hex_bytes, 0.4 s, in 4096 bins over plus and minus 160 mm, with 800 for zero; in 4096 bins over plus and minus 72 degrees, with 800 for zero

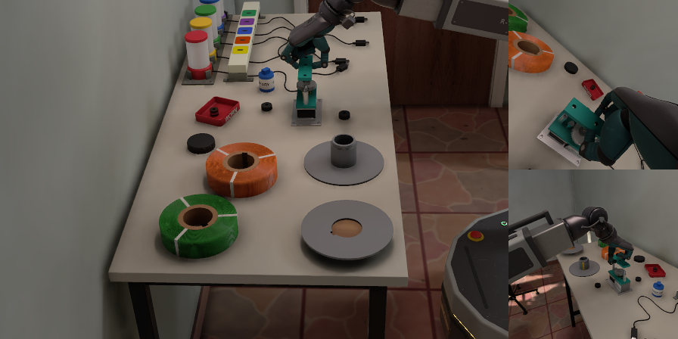R 67 838 1598, 0 100 0, -100 0 8, 9, tips 18 27 104, 17 69 105, 7 33 71, -8 28 65, -16 31 56. Base. Camera 954, -4 57 82, 100 6 0

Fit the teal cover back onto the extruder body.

7F17FC8597F780380DFFF800800800800800800800800800800800800800800800800800800
